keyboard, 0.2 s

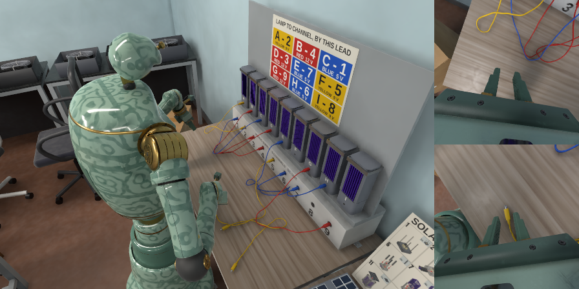R -64 939 776, 1 87 50, 100 0 -3, 28. L -180 825 1188, 32 93 20, 53 0 -85, 28. Base. Camera 981, -4 63 78, 100 6 0

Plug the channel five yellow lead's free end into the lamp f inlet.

R> d1 f9 w4 x4
